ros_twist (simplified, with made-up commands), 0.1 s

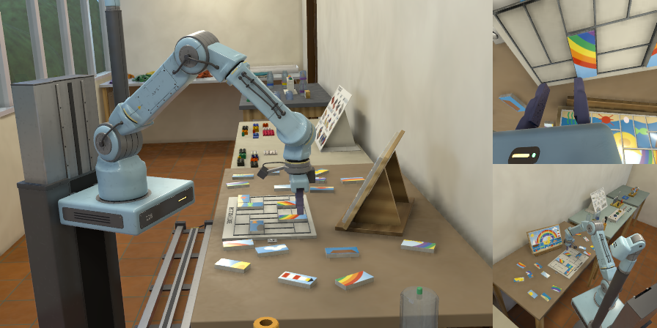R 634 -2 61, 1 0 -100, -42 91 0, 41. Base. Camera 1148 -1311 532, -44 86 -25, 90 44 -4

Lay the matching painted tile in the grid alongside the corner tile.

twist: {linear: {x: 0.210, y: -0.198, z: -0.002}, angular: {x: 0.05, y: -0.10, z: 0.00}}
gripper: {position: 0.041}
cmd_vel: {linear: {x: 0.000, y: 0.000}, angular: {z: 0.00}}
